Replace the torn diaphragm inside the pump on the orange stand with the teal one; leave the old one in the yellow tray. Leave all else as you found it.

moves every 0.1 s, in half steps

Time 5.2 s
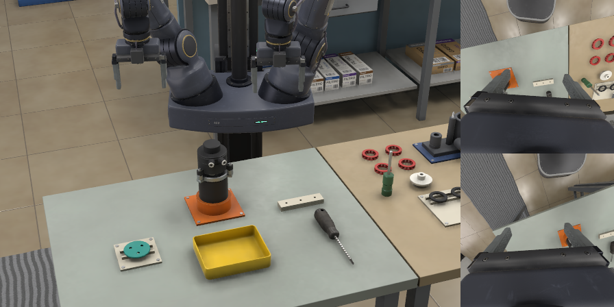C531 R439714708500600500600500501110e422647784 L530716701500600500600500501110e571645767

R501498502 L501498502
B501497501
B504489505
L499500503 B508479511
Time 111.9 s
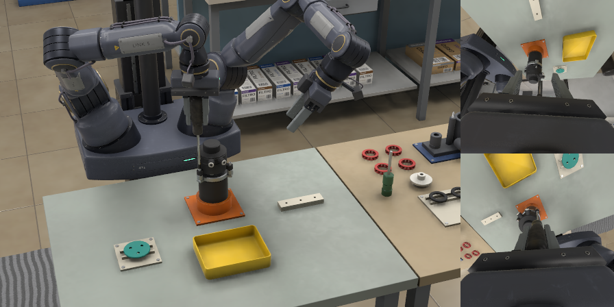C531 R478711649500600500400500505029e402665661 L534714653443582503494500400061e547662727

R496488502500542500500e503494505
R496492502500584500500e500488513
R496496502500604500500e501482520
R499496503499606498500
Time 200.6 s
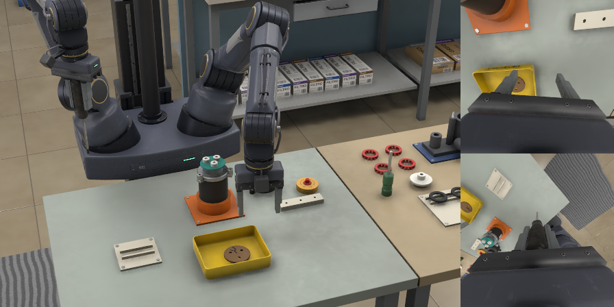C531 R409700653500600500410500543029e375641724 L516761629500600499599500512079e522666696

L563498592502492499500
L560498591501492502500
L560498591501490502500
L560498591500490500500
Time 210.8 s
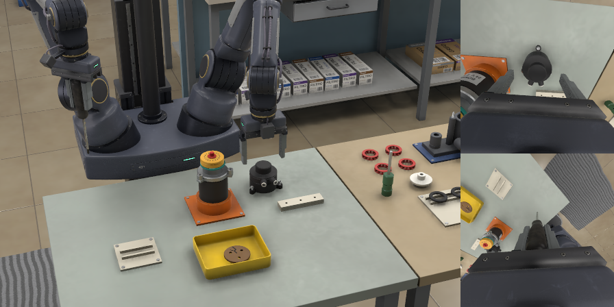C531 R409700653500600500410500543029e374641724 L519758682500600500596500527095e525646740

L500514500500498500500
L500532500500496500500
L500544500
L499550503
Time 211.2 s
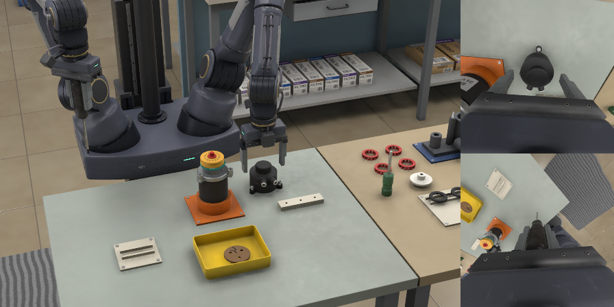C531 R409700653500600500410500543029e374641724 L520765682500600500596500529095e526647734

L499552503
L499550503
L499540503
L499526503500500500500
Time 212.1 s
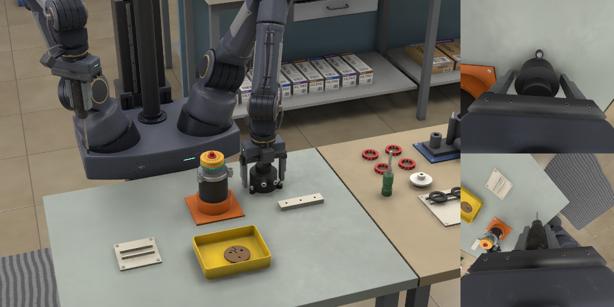C531 R409700653500600500410500543029e375641724 L520776682500600500596500529095e528651723

hold
hold
hold
hold
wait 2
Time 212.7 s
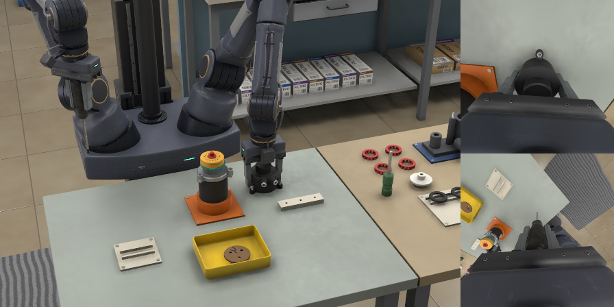C531 R409700653500600500410500543029e375641724 L520776682500600500596500529075e528651723

L499480503
L499458503
L498432501
L497412499
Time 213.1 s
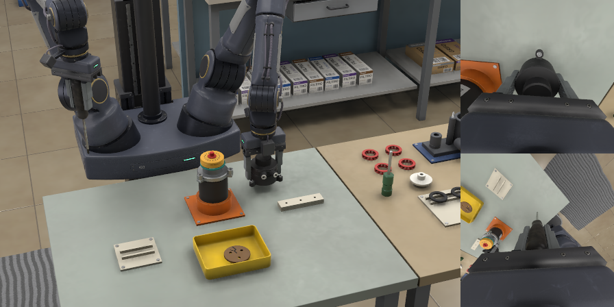C531 R409700653500600500410500543029e375641724 L519768682500600500596500529075e527648731

L497400499
L497396499
L495396498
L491398495
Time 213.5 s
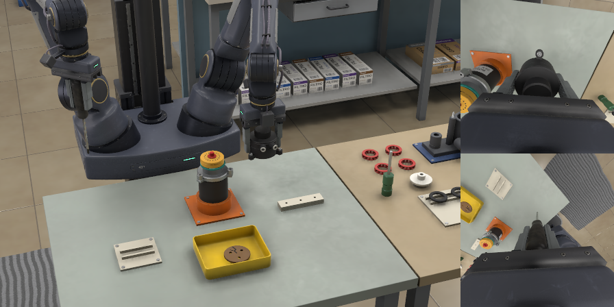C531 R409700653500600500410500543029e374641724 L519749682500600500596500529075e523644747

L481416489
L470432479
L453452467
L439470458500502500500
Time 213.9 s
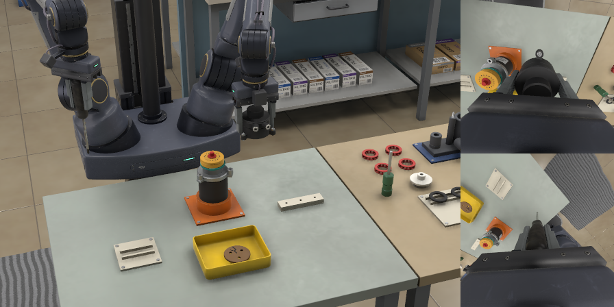C531 R409700653500600500410500543029e374641724 L512730677500600500596500529075e522644749

L425484448
L418494442
L415498439
L418502442
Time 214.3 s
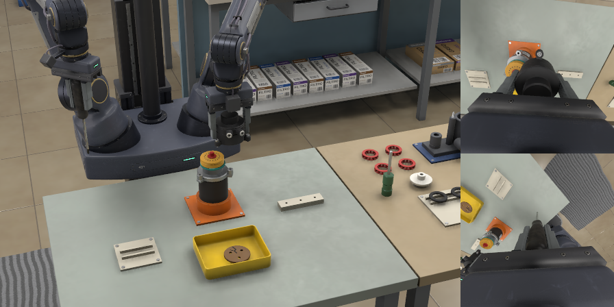C531 R409700653500600500410500543029e374641724 L495729665500600501596499528075e520645734

L439514458
L464528476
L484536490e501510470
L496536500
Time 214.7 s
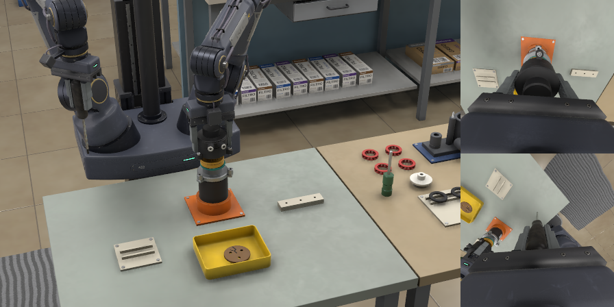C531 R409700653500600500410500543029e375641724 L486734658500600500596500528075e517647724

L501534502
L501530502
L502516504
L502504504
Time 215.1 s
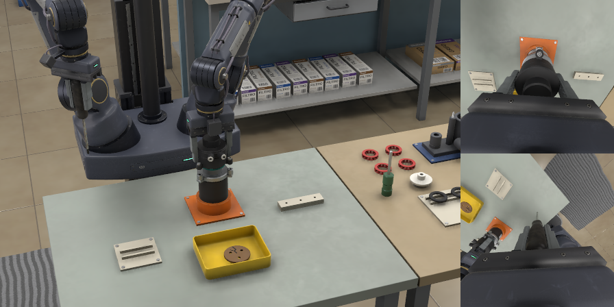C531 R409700653500600500410500543029e375641724 L486740658500600500596500528075e517648721

hold
hold
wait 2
L499500503
L499504503
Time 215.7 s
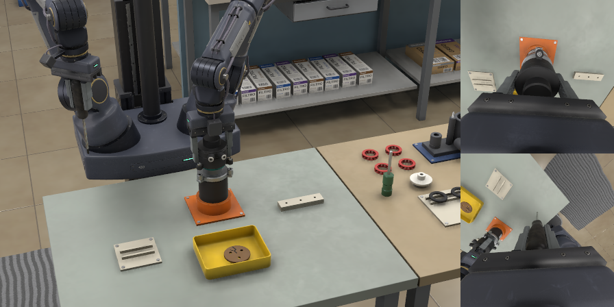C531 R409700653500600500410500543029e375641724 L486741658500600500596500528075e518648721

L499506503
L501508502
L501508502
L501508502
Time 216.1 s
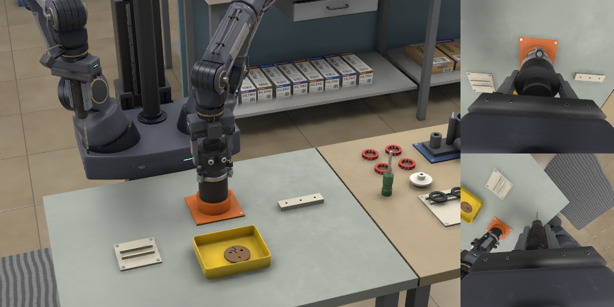C531 R409700653500600500410500543029e375641724 L486742658500600500596500528075e517648720

L501508502
L499506503
L499506503
L499506503
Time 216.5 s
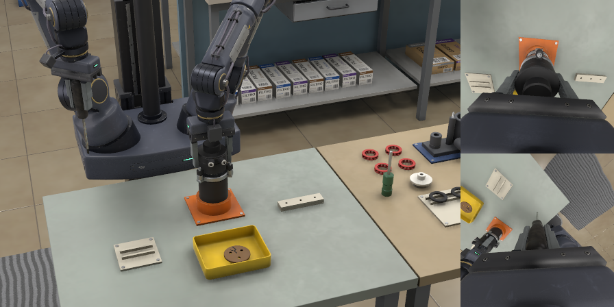C531 R409700653500600500410500543029e375641724 L486744658500600500596500528075e517648719

hold
hold
L501498502
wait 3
L499498503500500500521
hold
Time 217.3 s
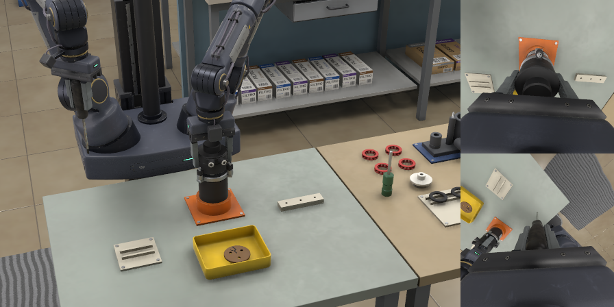C531 R409700653500600500410500543029e375641724 L486744658500600500596500528076e517648719

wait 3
L501500502
hold
hold
L499480503
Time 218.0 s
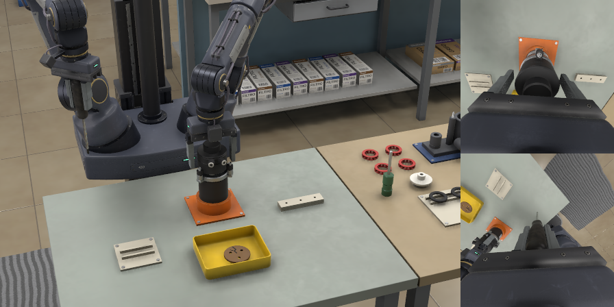C531 R409700653500600500410500543029e375641724 L486744658500600500596500528096e517648719

L501458502
L501440502498502501500
L503432501498504501465
L507440501499512503500
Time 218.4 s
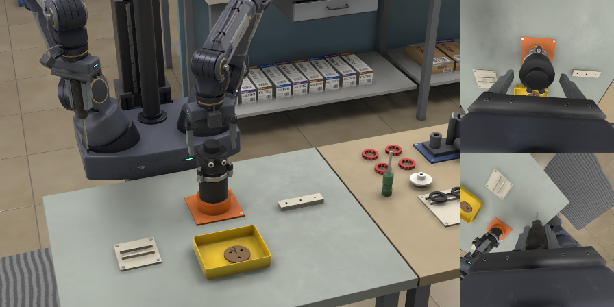C531 R409700653500600500410500543029e375641724 L486735658500600500596500527096e518647725

L513458500499522507500
L518474500496530511500
L520484499496534511500
L520486499496536511500
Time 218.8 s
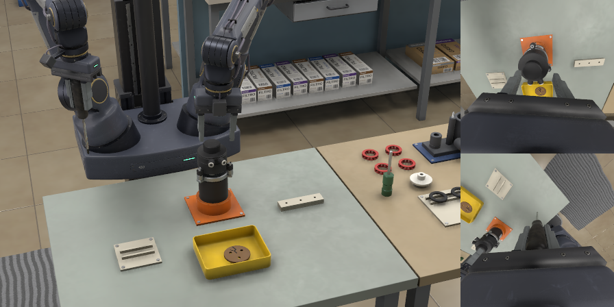C531 R409700653500600500410500543029e375641724 L490726657493600498600507507061e521646729

L520486499496536511500
L521486501495536512500
R504498503 L521486501495536512500
R520494504 L520488499496536511500
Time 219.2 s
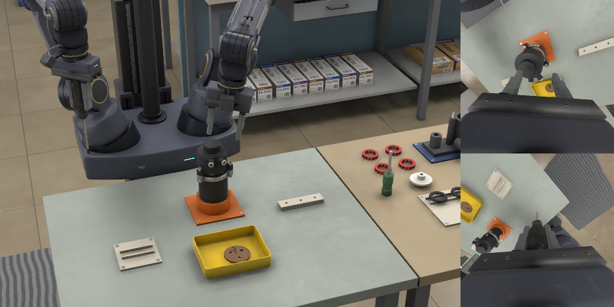C531 R409700653500600500410500543029e374641724 L494724657484599498597515479061e524647731

R539490503 L521488498496536511500
R565486501 L522488500494534510500
R587484504 L522486500494536510500
R598480505 L526486498492536511500
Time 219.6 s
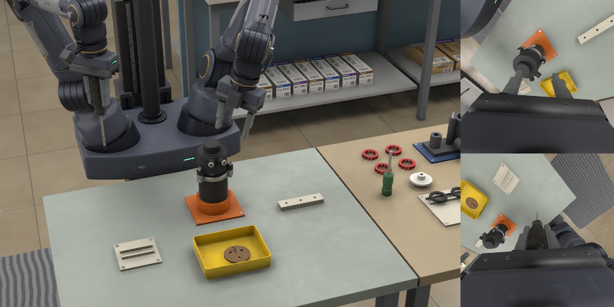C531 R423697654500600500410500543029e367645709 L499721656476597500586521454061e527648732

R604480503 L530490498490534512500
R608482503 L535490498487534511500
R610484506 L538490499487534511500
R606486508 L539490499486532512500
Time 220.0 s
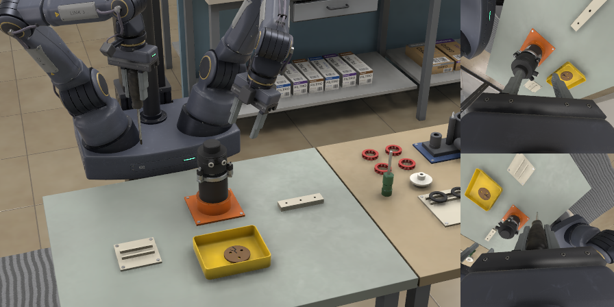C531 R446694653500600500410500543029e374652681 L506719655467595499569523431061e531649733

R605490506 L539492499486532512500
R607494505 L539492499485534510500
R606496503 L538492497485534510500
R609498504 L538490497486534512500
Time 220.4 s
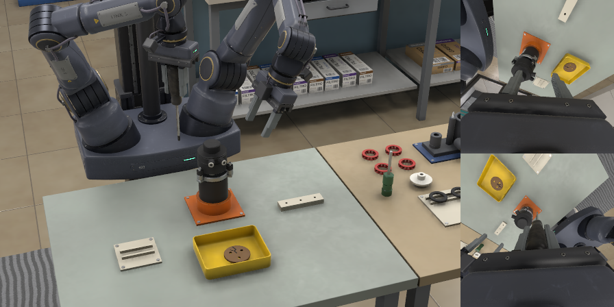C531 R469692654500600500410500543029e396656670 L515717654459591498548519414061e534651733

R607498505 L538492497486532512500
R605498504e613518503 L538492499486532512500
R600500504e612520514 L538490499486532512500
R578508504e584522512 L538490499485532510500
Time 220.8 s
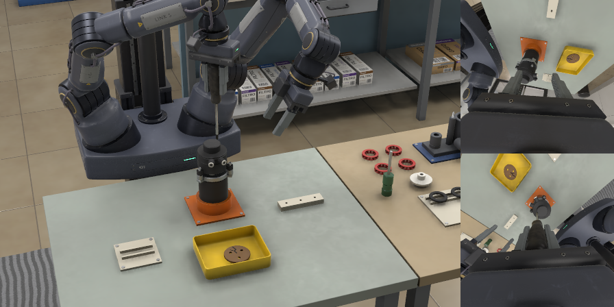C531 R492692655500600500410500543029e420661670 L524716654451587499524513404061e539655731

R553520503 L537490498485534510500
R522532500 L535492498485532510500
R503542501 L529494499487528511500
R495542503 L521492501490520507500
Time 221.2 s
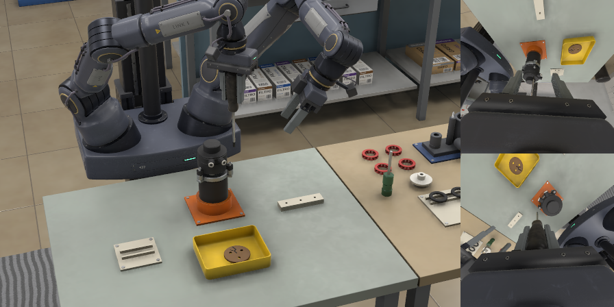C531 R500700655500600500410500543029e426664669 L532714653444583502500503400061e544660728

R493536504 L513494500493514504500
R493520504 L507498501
hold
hold
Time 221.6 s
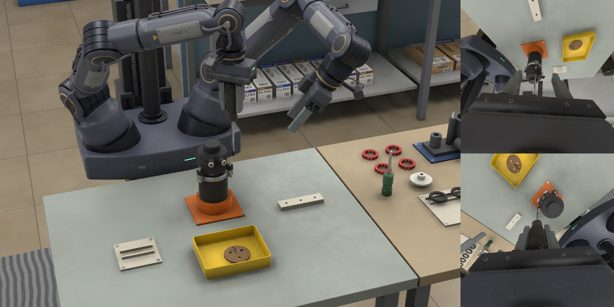C531 R499705655500600500410500543029e424664667 L535714653443582503494500400061e546662726

hold
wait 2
R496498500 L495496503
L494496501
R494498501 L494498501
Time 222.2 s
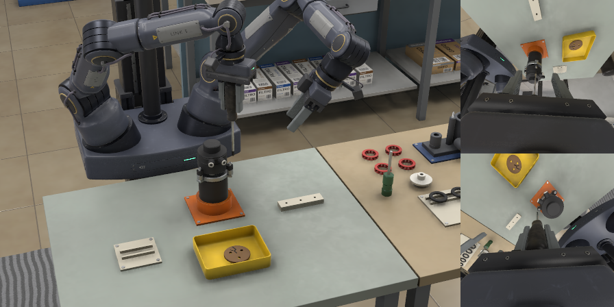C531 R499705655500600500410500543029e424664667 L534713653443582503494500400061e546661726

hold
hold
hold
R492506502
R487514504500492500500
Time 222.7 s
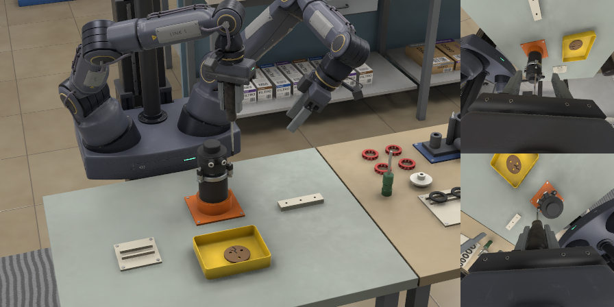C531 R498705655500600500410500543029e423664667 L534714653443582503494500400061e546661726

R488512503500456500500
R495504503500424500500
R496508502500442500500
R496516502500480500500e498512487
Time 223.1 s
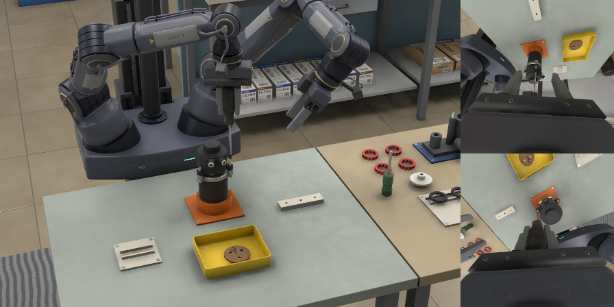C531 R497708655500600500400500506029e421665665 L534714653443582503494500400061e546661726

R496516502
R498512501
hold
hold
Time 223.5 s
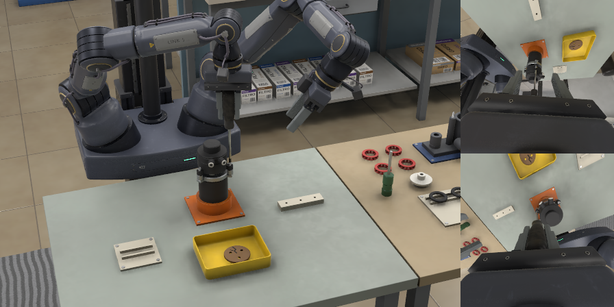C531 R497710655500600500400500505029e421667664 L534714653443582503494500400061e546661726

R498504501500544500500
R498504501500590500500
R496504502499608498500
R496504502499610498500e497488513
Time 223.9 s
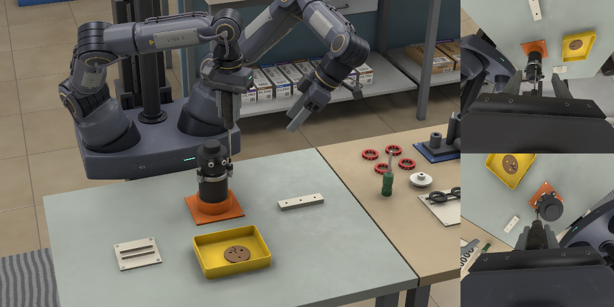C531 R497710655500600500415500553029e420664666 L534714653443582503494500400061e546661726

R498504501500612500500
R498504501502610499500
R498504501500610500500
R499504503500612500500
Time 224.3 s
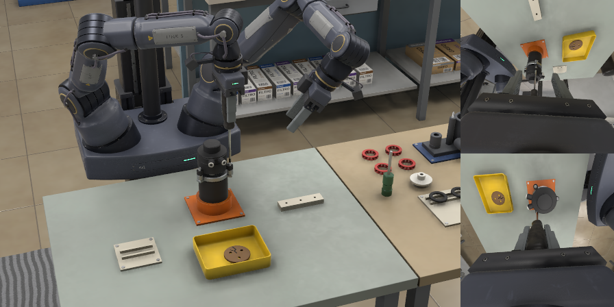C531 R497710655500600500480500598029e421661670 L534714653443582503494500400061e546662726

R499504503500612500500
R498504501499610498500e499488512
R498504501499610498500
R498504501499610498500
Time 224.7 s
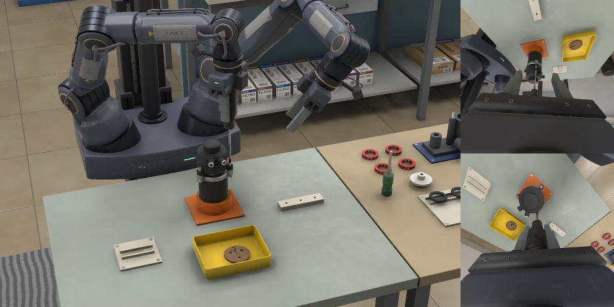C531 R497710655500600500549500587029e421658674 L534714653443582503494500400061e546661726

R498504501499610498500
R498504501499612498500
R498504501499610498500
R498504501499604498500
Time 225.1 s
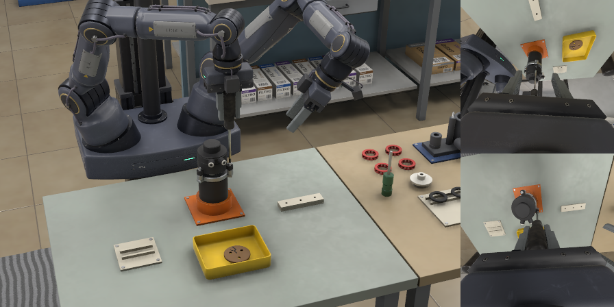C531 R497710655500600500599500515029e422655679 L534714653443582503494500400061e546661726

R498504501499564498500
R498504501500524500500
hold
hold
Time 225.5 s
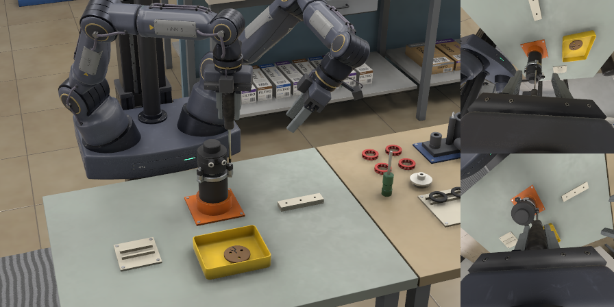C531 R497710655500600500599500486029e423654680 L534714653443582503494500400061e546661726

R496496502
R496490502499494498500
R496488502499456498500e496508487
R496492502500414500500
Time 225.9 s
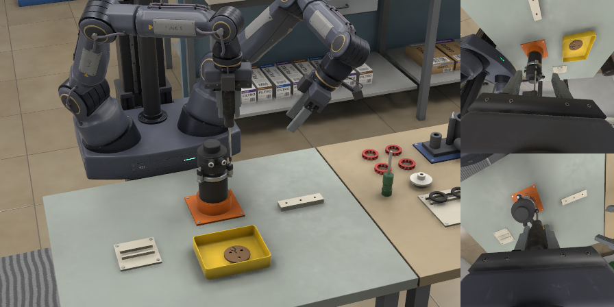C531 R497709655500600500600500509029e422655679 L534714653443582503494500400061e546661726

R498498501500396500500
R498498501500394500500
R496498502500390500500
R496498502500390500500
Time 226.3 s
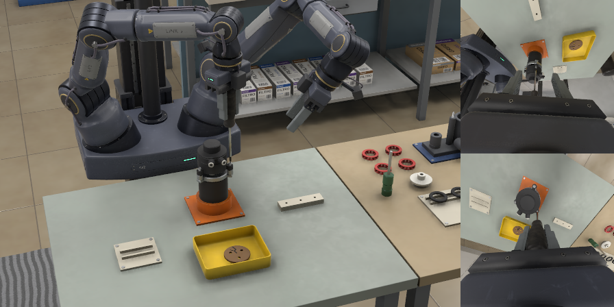C531 R497709655500600500563500577029e421657675 L534714653443582503494500400061e546661726

R496498502498394501500
R496498502498392501500e497516477
R499498503500392500500
R498500501500390500500
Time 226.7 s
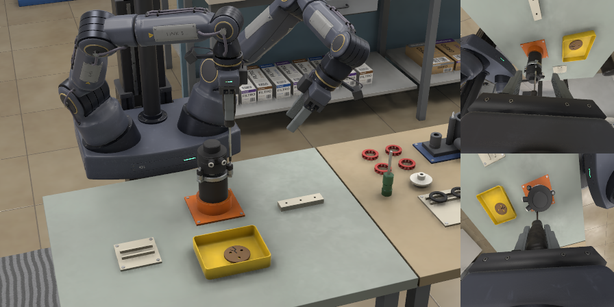C531 R497709655500600500487500599029e421660671 L534714653443582503494500400061e546661726

R496500502500392500500
R496498502500394500500
R496498502500392500500
R496498502500392500500e501520479
